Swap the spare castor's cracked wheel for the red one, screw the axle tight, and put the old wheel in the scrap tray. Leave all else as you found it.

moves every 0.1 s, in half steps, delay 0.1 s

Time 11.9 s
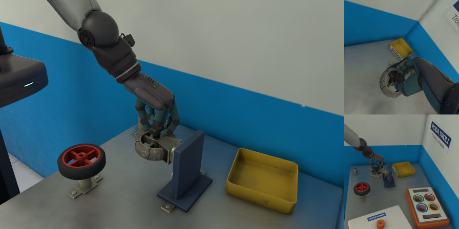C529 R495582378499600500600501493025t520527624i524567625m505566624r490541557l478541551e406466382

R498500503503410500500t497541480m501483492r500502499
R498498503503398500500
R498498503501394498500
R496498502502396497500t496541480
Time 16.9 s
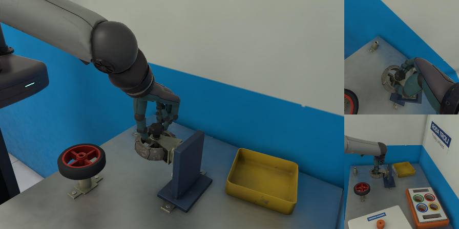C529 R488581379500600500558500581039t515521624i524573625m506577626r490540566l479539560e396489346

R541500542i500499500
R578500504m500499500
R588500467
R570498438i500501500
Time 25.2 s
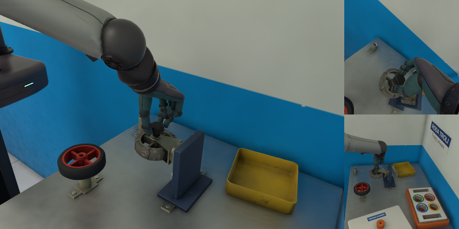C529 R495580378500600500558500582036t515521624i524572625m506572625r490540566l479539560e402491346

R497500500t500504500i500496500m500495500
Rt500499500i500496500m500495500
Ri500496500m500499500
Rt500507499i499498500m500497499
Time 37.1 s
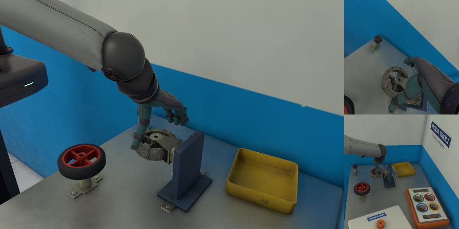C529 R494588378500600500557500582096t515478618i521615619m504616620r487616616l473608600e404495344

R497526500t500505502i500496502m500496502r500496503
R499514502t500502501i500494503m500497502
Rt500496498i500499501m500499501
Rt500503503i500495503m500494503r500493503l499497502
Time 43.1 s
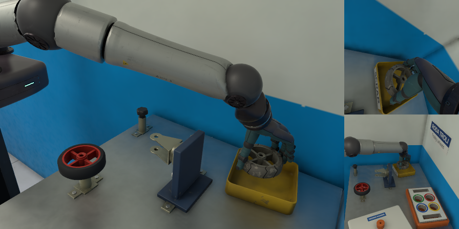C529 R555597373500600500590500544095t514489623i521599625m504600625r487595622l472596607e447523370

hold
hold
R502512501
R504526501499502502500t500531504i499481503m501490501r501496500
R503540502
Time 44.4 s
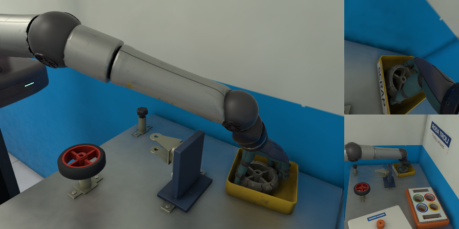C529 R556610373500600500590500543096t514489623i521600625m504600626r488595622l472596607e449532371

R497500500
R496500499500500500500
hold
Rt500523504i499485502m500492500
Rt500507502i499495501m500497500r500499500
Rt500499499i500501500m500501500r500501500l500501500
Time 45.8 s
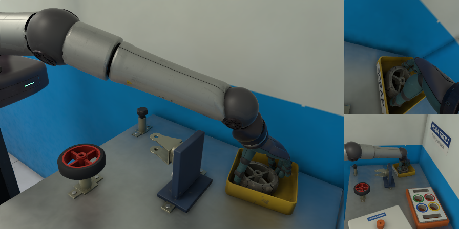C529 R556604373500600500590500543096t514488622i521604625m504603626r487599622l472599605e448529371

R480404500500498500500i500507496r500514497l501507496
R466394499500494500500t501495498i500507496m500507497e468424476
R451384498500492500500i500506497l500505497
R440378496500490500500i500506497l499504497
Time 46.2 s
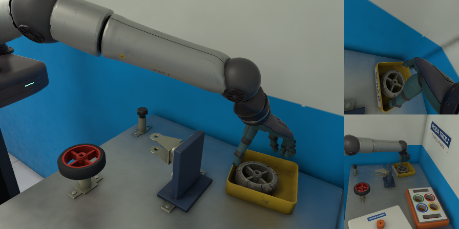C529 R552588373500600499589500545096t515483620i521607624m504611622r487612619l473607601e444517368

R424382494500490500500i500506497l499504497
R406396493502490501500t500496498i500507496m500504498r500503498l500504497
R385424492502484501500i500507496
R368452491502478501500t500497498i500506496r500503498
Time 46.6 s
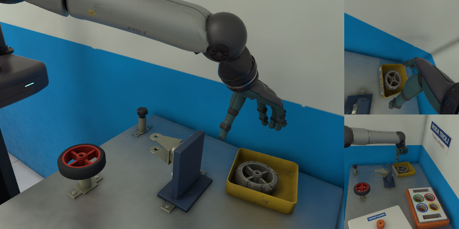C529 R540573372500600500587500550096t515480619i521610622m504614621r487615617l473609599e431500362

R358476491500476500500i500505497l499504497
R355488492500476500500i500504497
R353496490502478501500i500504497
R353498490502478501500i500504497
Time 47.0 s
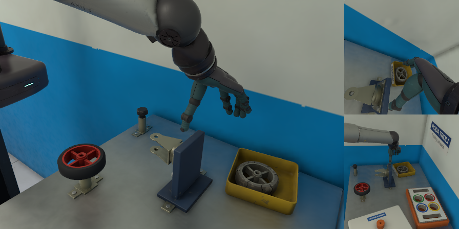C529 R515570370501600499579500562096t515479618i520611622m504615620r487616616l472611597e414490354

R353500490500478503500i501504497
R352500492500478503500i501504497e388472469
R352500492500474500500i501504497e390478473
R353504490500472500500i500504497e390486476
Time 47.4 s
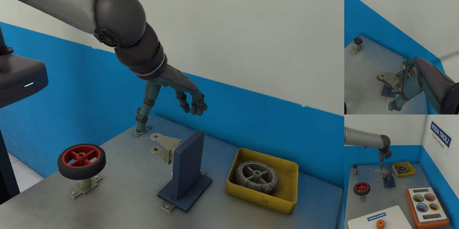C529 R492570369501600499570500571096t515479618i521611622m504615620r487616616l472612597e396484350

R356510490500474500500i500504497
R358520491502476501500i500504497
R365534492502482501500i500504497
R375544492502488501500i500504497
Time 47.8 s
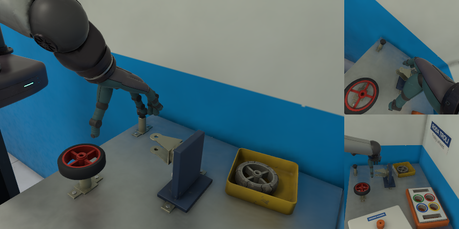C529 R470574367501600500561500579096t515479618i521611622m504615620r487616616l472612597e379483347

R391550494502492501500i500504497
R410550496i500504497
R434544497500496500500i500504497
R456534499i500504497
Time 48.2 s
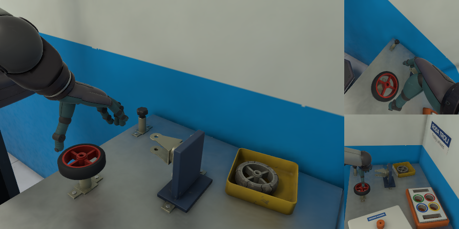C529 R457581366501600500559500581096t515479618i521611622m504615620r487616616l472612597e368484346

R474520500i501504497
R486510502499498502500i501504497
Ri501504497
Ri500503497
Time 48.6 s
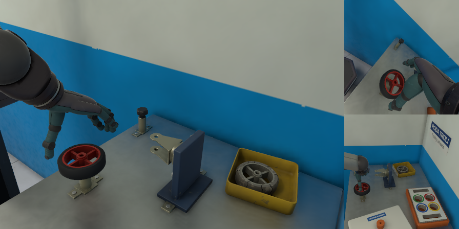C529 R454583366500600500558500581096t515479618i521611622m504615620r487616616l472612597e367485345

Ri500503497
Ri500503497
Ri500504497
Ri500504497
Ri500504497
Ri500504497
Ri500504497
R500500503i500504497
Ri501504497
Ri501504497
Ri500504497
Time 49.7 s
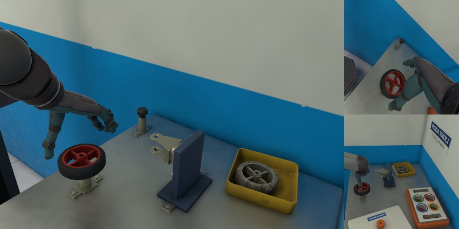C529 R455584366500600500558500582096t515479618i521611622m504615620r487616616l472612597e367485345

Ri500504497
Ri500504497
Ri500504497
R497508500t500501500i500503497m500499500r500499501l500500499
R497526498i500503498
R497544498
R497554498i501503497l499503498
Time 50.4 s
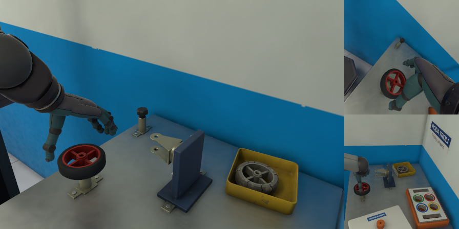C529 R454588365500600500558500582096t516480618i520610622m504615620r487615617l473609599e368486344

R497554498501500498500t500501501i501498500r500496502l499500500
R498548499t500511504i500492502m500497501
R497536500t500502501i500497501m500499500
R499520502500500500500t500512503i500493502m500496501
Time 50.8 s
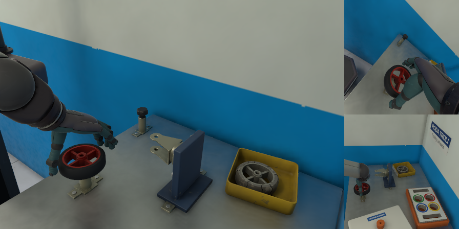C529 R454595365500600500558500581096t515486621i521607623m504613621r487611619l472609599e370491340

Rt500521504i500489503m500494502
Rt500526504i499487504m500493502
Rt500489497i500502501m500494504r500489502l500492505
Rm500493503r500488502l500491506
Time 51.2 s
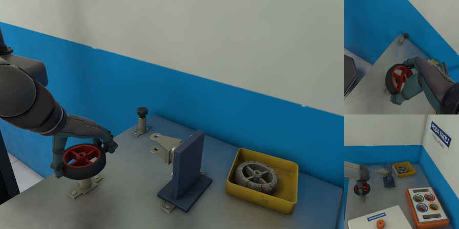C529 R454596365500600500558500582096t515490622i521606624m504606624r487606620l472605601e370492340

Ri500501500m500493502l500490506
Ri500501499m500494500r500493501
Ri500501500m500499500r500498500l500498501
Rt500511503i500493502m500497501
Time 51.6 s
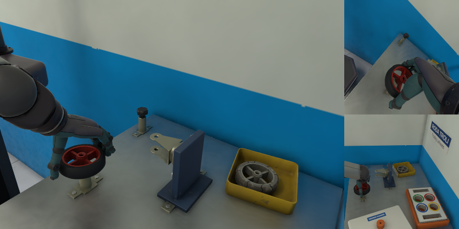C529 R454596365500600500558500582096t515482619i521606624m504601625r487597622l472598606e371492340

Rt500523505i499487504m500494501r500501500
Rt500531505i499482504m500491501
hold
Rt500531504i499476502m500481499r500492500l501495502
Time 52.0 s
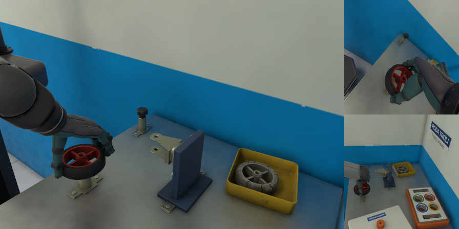C529 R454596365500600500558500581095t516492623i521603625m504601626r487598621l472598606e370492340

Rt500533504i499474502r500490500l501493503
Ri500476501r500493500
Ri500481501r500496501
hold
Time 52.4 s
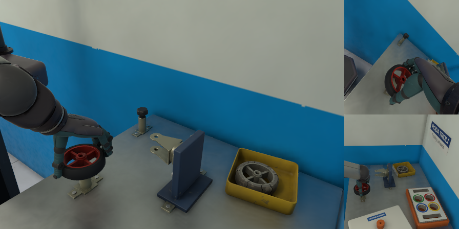C529 R454596365500600500558500582095t516489623i521598625m503599625r487594622l473591609e371492340

hold
R497484500m501484500r501498500
R499466502
R504450508
R511444519
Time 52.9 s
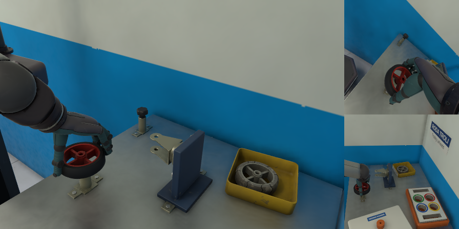C529 R455591366500600500558500581095t516489624i522599625m504599625r488595622l473591609e369489341

R530460543
R547480564
R562498583
R568506588t499535504
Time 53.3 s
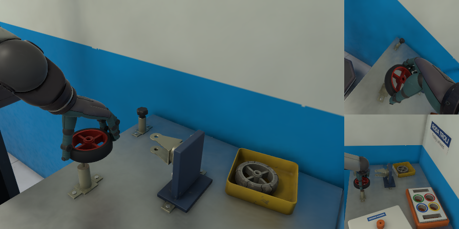C529 R461588373500600500558500582095t516489624i522599625m504599625r488595622l473591609e375486344

R567510580
R566510569
R564512552
R564512542
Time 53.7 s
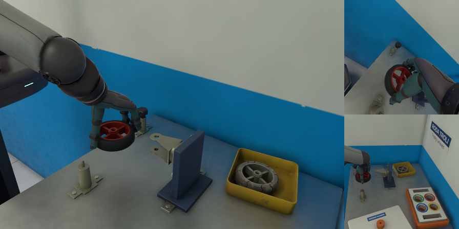C529 R473590385500600500558500582095t516489623i522599625m504599625r488595622l473591609e388487345

R555510530
R543508520
R527504511
hold
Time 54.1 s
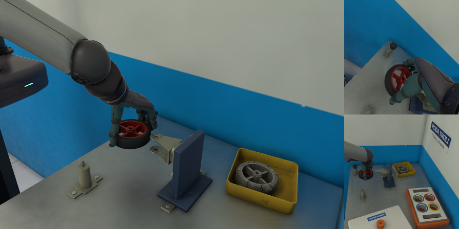C529 R479592388500600500558500582095t516489623i522599625m504599625r488595622l473591609e396489346

hold
hold
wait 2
R501498498
R505496496t499534504m501483500
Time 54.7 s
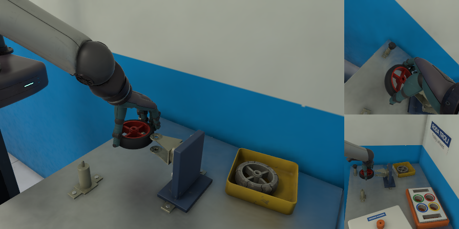C529 R480592389500600500558500582095t516489623i522599625m504599625r488595622l473591609e397489346

R509496495
R509498495
R509498495
R511498493
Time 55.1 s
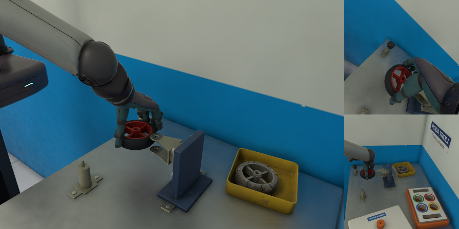C529 R482592387500600500558500581095t515489623i522599625m504599625r488595622l473591609e398490346

R511498493
R511498493
R509498492
R509498492
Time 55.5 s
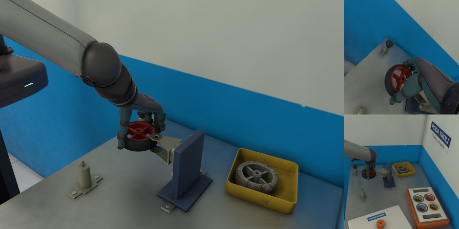C529 R484592386500600500558500582095t515489623i522599625m504599625r488595622l473591609e399491346

R509498492
R511498493
R511498493
R509496492t500533504i498480502
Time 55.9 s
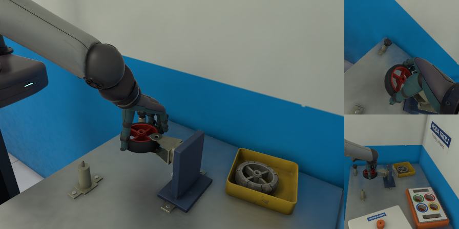C529 R486592385500600500558500582095t515489623i522599625m504599625r488595622l473591609e400492345

R509496492
R509498492
R511498493
R511498493
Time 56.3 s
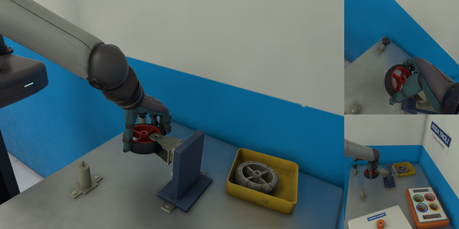C529 R488592383500600500558500581095t516489623i521599625m504599625r488595622l473591609e401492345

R511498493
R509498492
R509496492
R509494492
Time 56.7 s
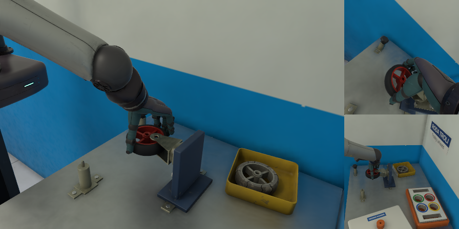C529 R489592382500600500558500582095t516489623i521599625m504599625r488595622l473591609e402493345

R509494492
R511498493t499532504r500497500
R512498491
R512498491
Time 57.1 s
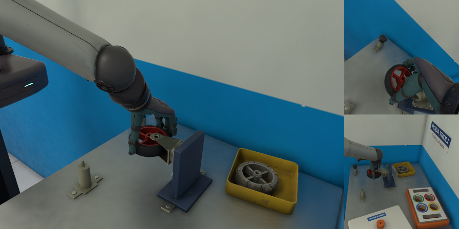C529 R491591381500600500558500582095t516489623i521598625m504599625r487595621l473591609e403494345

R510498490
R512498491
R512498491
R511498493
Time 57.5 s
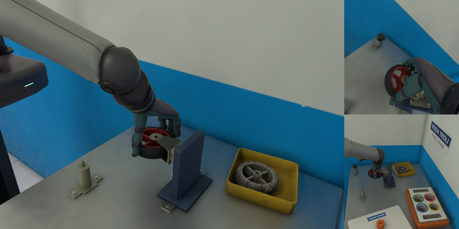C529 R493591380500600500558500582095t516489623i521598625m504599625r487594621l473591609e404495345

R506498495
hold
hold
R498498499
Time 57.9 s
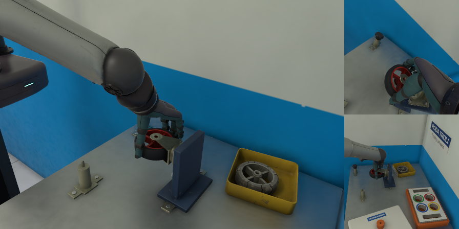C529 R494592379500600500558500582095t516489623i521598625m504599625r487594621l473591609e405496345

hold
Rt499531504r500497501
Rt499526504i499483501m501486500
Rt499511503i500493501m500494500r500499500
R499498502t500499500i500501500m500501500r500501499l500501500
Rt500498499i500504500m500503500r500504499l500503499
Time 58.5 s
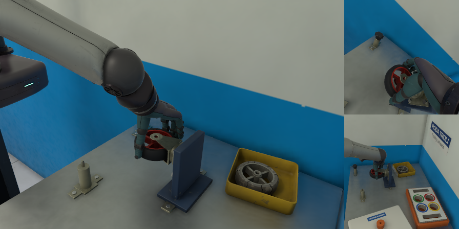C529 R494592379500600500558500582096t515486622i521599625m504599625r487594622l473591609e405496344

Rt500496498i500505500m500505500r500506500l500505498
Rt500492495i500513496m500513497r500514498l500510495
Ri500509496m500511497r500513498l499515492
Rt500500499m500507497r500510498
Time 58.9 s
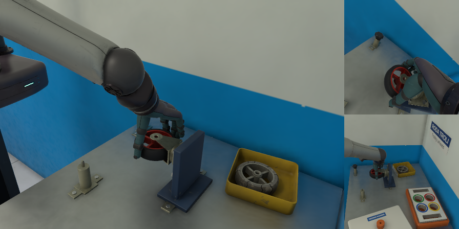C529 R494591379500600500558500582096t516481620i522608623m504608624r487605621l473596606e405496345

Rt501503501m500501499l499510494
R497484500t501504502l499506496
R497466500t501501501
R497448500
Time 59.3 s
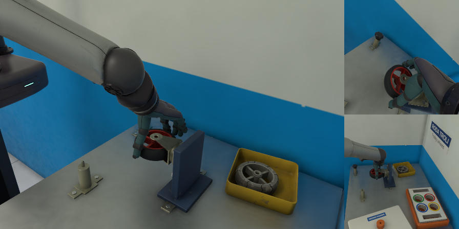C529 R494590379500600500558500582096t517483620i521608623m504611622r487611619l472608600e405495345

R497438500
R497442500t498500500
R499452502
R499470502
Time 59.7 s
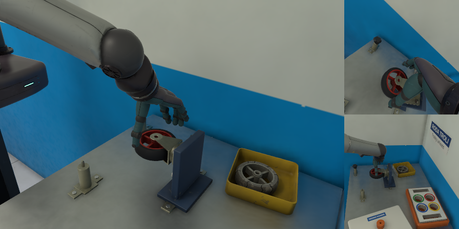C529 R494581379500600500558500582096t516483620i521608623m504611622r487611619l472609599e402490347

hold
hold
hold
hold
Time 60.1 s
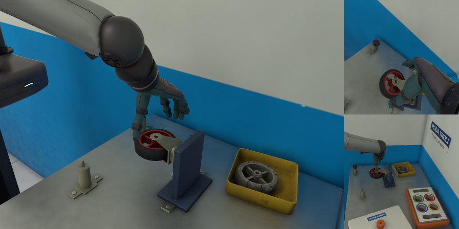C529 R494579379500600500558500582096t515483620i521608623m504611622r487611619l472609599e402489348

hold
R497498500t500501501i500503499r500496501
Rt500502502i501501500m501498502r500472500l501486506
Rt500504502i502499500m502496502r501438481l504451504
Rt500505502i502497501m502495502r503437456l507433479
Rr503460449l506448456
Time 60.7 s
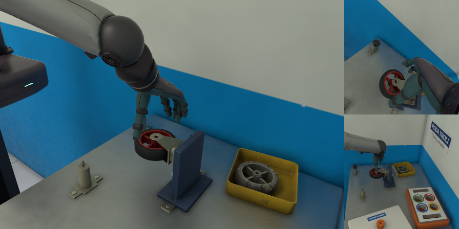C529 R494579379500600500558500582096t515486622i523607624m505608624r488552602l475560603e402489348

Rr502488469l503479459
Rl501498480
Rr500500498l501500496
Rr500501496l501500497
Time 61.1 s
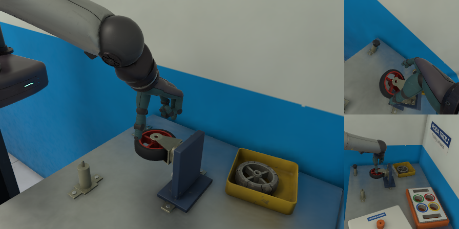C529 R494579379500600500558500582096t515488623i523606624m506606625r490540571l479539563e402489348

Rl500500498
Rr500500498l500500497
R499498502t500508501i500494501m500494500r500500499l500500499
R495498514t500516501i500483501m500487500r500500499
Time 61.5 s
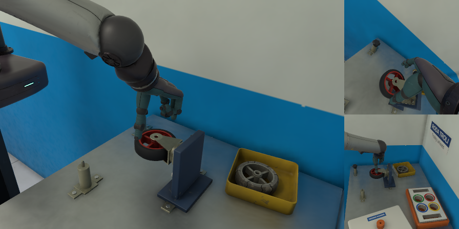C529 R494579379500600500558500582096t515490623i523605624m506605625r490540567l479539560e402489348

R491498531t500515501m500487501
R482498559t500512500i500487500m500487500
R477498586t500513500i500487500m500487500
R470498611t500507500i500488500m500488500
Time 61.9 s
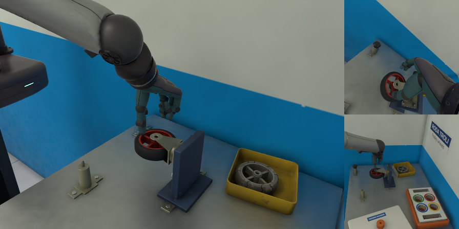C529 R492579386500600500558500581064t515508624i523585625m506588625r490540566l479539560e402487350

R465500627t500507500i500495500m501490500
R462500635t500504500i500497500m501495500
R462502637m500497500
R463512633t500501500
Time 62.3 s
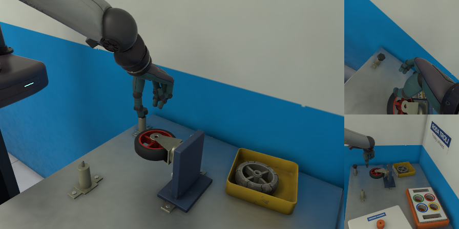C529 R488579404500600500558500582049t515514624i523578625m507579625r490540566l479539560e403480357

R465526624t500508499i500495500m500495499r500500498l500500498
R470546601t500503500i500498500m500498500r500500499l500500499
R477560573t499500500i500501500m500501500r500500501l501500500
R485566546t500497500r500500501l500500501
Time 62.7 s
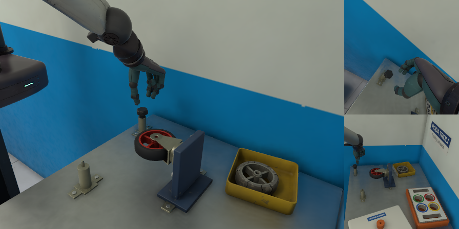C529 R483585423500600500558500581042t515519624i523576625m506576625r490540565l479539559e410478364

R489564527t500499500i500501500m500501500
R493554512t501506500i500496500m500496500r500500499
R495542506t500502500i500498500m500497500r500501500
R496526502t500507499i500497500m500497500r500500499l501500499
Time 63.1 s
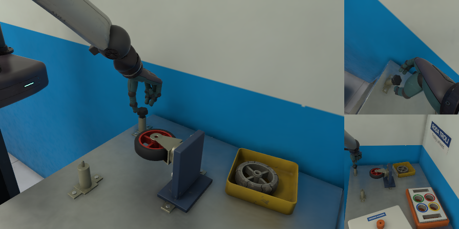C529 R482594427500600500558500581039t515521624i523574625m506575625r490540566l478539560e416483364

R497514500t500498500i501500500m500500501r500500501l501500500
Rm500501500
Rt500502501i500496500m500496500
Rt500501500i500499500m500499500
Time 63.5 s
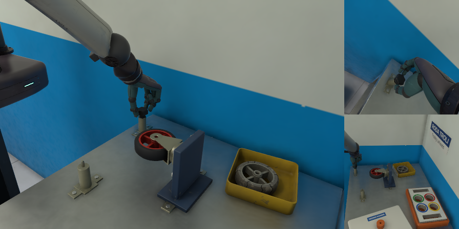C529 R482596427500600500558500581039t515520624i524574625m506574625r490540566l479539560e418484364

Rt500509499i499496500m500496499r500500498l500500499
Rt500505500i500496500m500495500r500500499l499500500
Rl500500501
Rt500497500i500498500m500501500r500500501l500500501
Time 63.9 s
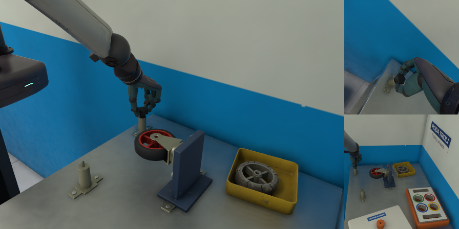C529 R482596427500600500558500581030t515525624i524570625m506570625r490540565l478539559e418484364

Rt501508498i499498499m500498499r500500499l501500499
Rt501517495i499494498m500494497r500500497l501500497
Rt502520494i499493498m500492497
Rt501517495i499492498r500500497l501500497
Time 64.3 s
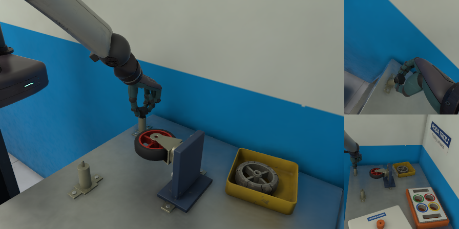C529 R482596427500600500558500582027t516527624i524569625m506569625r490540563l479539558e418484364

Rt501517495i499491498m500491497r500500497
Rt501517495l501500497
Rt501518495i499490498r500500497
Rl500500498
